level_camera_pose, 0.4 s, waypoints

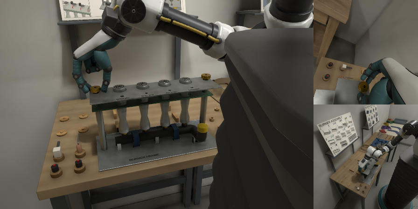R -155 201 519, 0 100 1, -99 0 14, 27, tips 15 26 124, 24 68 125, 6 68 125, -10 40 63, -22 39 58. Base. Camera 393, -1 44 90, 100 2 0
R461550380500600501401500514027t500500500i500500500m500500500r500500500l500500500 B500500500

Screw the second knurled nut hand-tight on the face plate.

R461550380500600500402500518006t501506499i500494500m500495500r500500503l500500501
